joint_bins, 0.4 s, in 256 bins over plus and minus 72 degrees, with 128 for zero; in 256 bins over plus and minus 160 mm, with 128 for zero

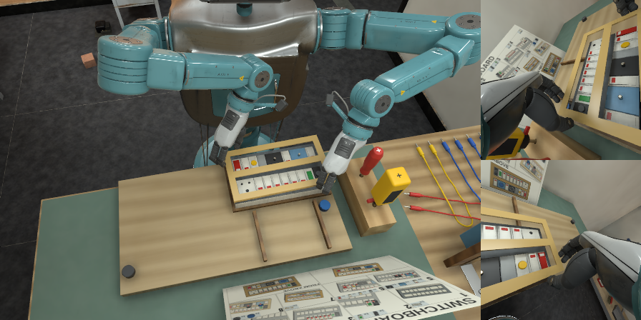R joints 135 6 -104 127 98 -99 159, 370 -59 105, 0 -1 -100, 72 -69 1, 44, tips 14 19 124, 20 80 126, 5 75 125. L joints 132 61 -113 132 77 -53 43, 461 175 104, 0 0 -100, -83 56 0, 46, tips 11 -15 124, 21 -76 126, 4 -76 125. Torso joints 208. Camera 842 -78 854, -51 5 -86, 9 100 0

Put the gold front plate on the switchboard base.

126 126 126 128 126 129 130 110 128 129 127 128 126 128 128 128 128 126 129 127 129 125 129 129 81 128 128 128 128 128 128 128 128 128 128
